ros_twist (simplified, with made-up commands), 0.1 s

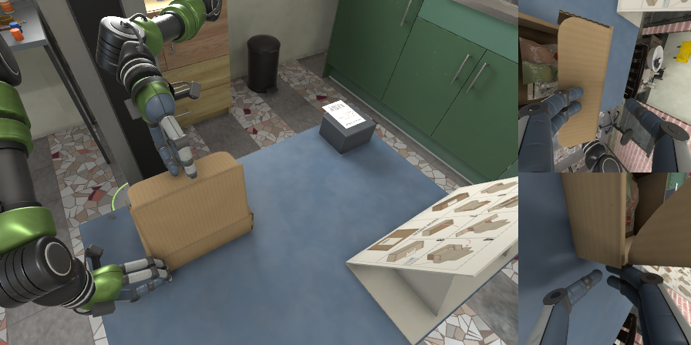R 575 -119 47, 3 79 -61, -2 61 79, 4, tips 0 -11 145, 12 10 146, -12 10 146. L 506 -7 252, 63 4 -77, 77 5 64, 60, tips 0 38 146, 12 -38 146, -12 -40 146. Base. Camera 852 -83 640, -53 36 -77, 53 85 3

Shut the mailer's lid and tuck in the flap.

right_twist: {linear: {x: 0.000, y: 0.000, z: 0.000}, angular: {x: 0.00, y: 0.00, z: 0.00}}
right_gripper: {position: 0.005}
right_thumb: {thumb_x: 0.000, thumb_y: 0.000, thumb_z: 0.000}
right_index: {index_x: 0.000, index_y: 0.000, index_z: 0.000}
right_middle: {middle_x: 0.000, middle_y: 0.000, middle_z: 0.000}
left_twist: {linear: {x: 0.019, y: 0.000, z: -0.037}, angular: {x: -0.04, y: 0.72, z: 0.01}}
left_gripper: {position: 0.060}
left_thumb: {thumb_x: 0.000, thumb_y: 0.000, thumb_z: 0.000}
left_index: {index_x: 0.000, index_y: 0.000, index_z: 0.000}
left_middle: {middle_x: 0.000, middle_y: 0.000, middle_z: 0.000}
cmd_vel: {linear: {x: 0.000, y: 0.000}, angular: {z: 0.00}}
